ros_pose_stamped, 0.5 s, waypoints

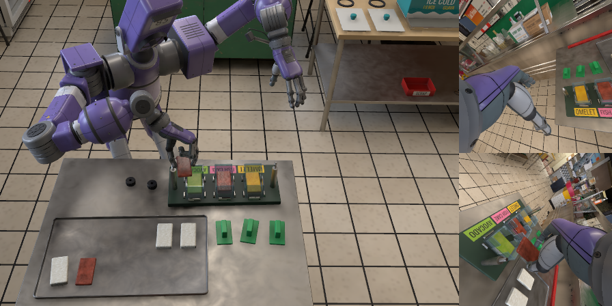R 494 -41 989, 34 -14 -93, 37 93 0, 24, tips 15 20 125, 15 74 126, 6 43 69, -10 41 62. L 500 294 1133, 0 0 -100, -100 0 0, 96, tips 15 12 123, 21 -106 124, 4 -106 125, -13 -107 122. Base. Camera 1419 -445 2019, -61 37 -70, 50 87 3
right_pose: {position: {x: 0.4942, y: -0.0408, z: 0.9887}, orientation: {x: 0.188, y: 0.964, z: -0.036, w: 0.185}}
right_gripper: {position: 0.0237}
right_thumb: {thumb_x: 0.0147, thumb_y: 0.0197, thumb_z: 0.1246}
right_index: {index_x: 0.0154, index_y: 0.0735, index_z: 0.1255}
right_middle: {middle_x: 0.0064, middle_y: 0.0433, middle_z: 0.0691}
right_ring: {ring_x: -0.0104, ring_y: 0.0406, ring_z: 0.0618}
left_pose: {position: {x: 0.5001, y: 0.2943, z: 1.1327}, orientation: {x: -0.707, y: 0.707, z: 0.000, w: 0.000}}
left_gripper: {position: 0.0960}
left_thumb: {thumb_x: 0.0150, thumb_y: 0.0120, thumb_z: 0.1231}
left_index: {index_x: 0.0211, index_y: -0.1057, index_z: 0.1242}
left_middle: {middle_x: 0.0040, middle_y: -0.1062, middle_z: 0.1253}
left_ring: {ring_x: -0.0126, ring_y: -0.1069, ring_z: 0.1215}
base: {forward: 0.0000, left: 0.0000, turn_left: 0.000}

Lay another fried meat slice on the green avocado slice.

right_pose: {position: {x: 0.4768, y: 0.0009, z: 0.9331}, orientation: {x: 0.223, y: 0.957, z: -0.039, w: 0.183}}
right_gripper: {position: 0.0090}
right_thumb: {thumb_x: 0.0147, thumb_y: 0.0231, thumb_z: 0.1243}
right_index: {index_x: 0.0150, index_y: 0.0713, index_z: 0.1247}
right_middle: {middle_x: 0.0064, middle_y: 0.0433, middle_z: 0.0695}
right_ring: {ring_x: -0.0104, ring_y: 0.0406, ring_z: 0.0617}
left_pose: {position: {x: 0.5003, y: 0.2946, z: 1.1325}, orientation: {x: -0.707, y: 0.707, z: 0.000, w: 0.000}}
base: {forward: 0.0000, left: 0.0001, turn_left: 0.000}
